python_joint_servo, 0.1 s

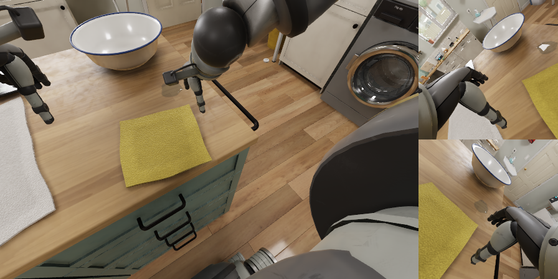R joints -21 135 34 136 -126 58 -74, 567 -189 945, 0 -1 -100, 99 -14 0, 78, tips 13 -6 105, 18 85 106, 3 84 105, -10 85 102, -23 82 89. L joints 114 39 -74 125 61 -98 80, 594 72 1041, 0 0 -100, -100 0 0, 81, tips 13 10 103, 18 -89 104, 3 -90 105, -11 -90 102, -24 -88 86. Torso joints 167. Camera 255 -37 1250, 49 -30 -82, -52 -85 0
right.servo_j([-0.369, 2.349, 0.588, 2.367, -2.202, 1.009, -1.292])
right.gripper.move(0.078)
right.move_thumb(0.013, -0.006, 0.105)
right.move_index(0.018, 0.085, 0.106)
right.move_middle(0.003, 0.084, 0.105)
right.move_ring(-0.010, 0.085, 0.102)
right.move_little(-0.023, 0.082, 0.089)
left.servo_j([1.984, 0.675, -1.296, 2.174, 1.064, -1.717, 1.391])
left.gripper.move(0.081)
left.move_thumb(0.013, 0.010, 0.103)
left.move_index(0.018, -0.089, 0.104)
left.move_middle(0.003, -0.090, 0.105)
left.move_ring(-0.011, -0.090, 0.102)
left.move_little(-0.024, -0.088, 0.086)
torso.move(0.167)

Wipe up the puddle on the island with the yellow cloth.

right.servo_j([-0.594, 2.442, 0.804, 2.303, -2.210, 1.148, -1.205])
right.move_thumb(0.013, -0.006, 0.104)
right.move_index(0.018, 0.084, 0.105)
right.move_middle(0.003, 0.085, 0.105)
right.move_ring(-0.011, 0.085, 0.102)
right.move_little(-0.024, 0.084, 0.087)
left.servo_j([1.977, 0.677, -1.297, 2.172, 1.061, -1.713, 1.388])
torso.move(0.168)
